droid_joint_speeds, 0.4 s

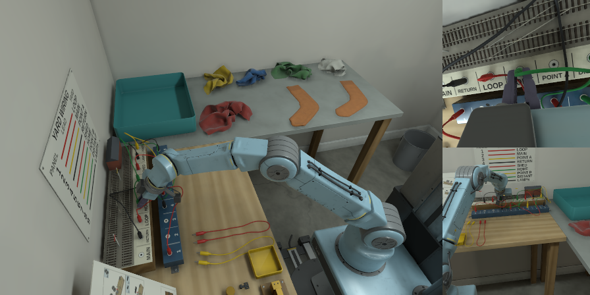R joints 21 50 -1 62 14 42 -50, 776 -238 88, 58 2 -81, 2 -100 -1, 10. Torso joints 453. Base. Camera 624 348 865, -14 -71 -69, -98 20 0

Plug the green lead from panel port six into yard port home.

[0.01, 0.03, 0.02, 0.02, 0.02, -0.05, 0.00, 0.99, -0.001, 0.000, 0.000, 0.000]
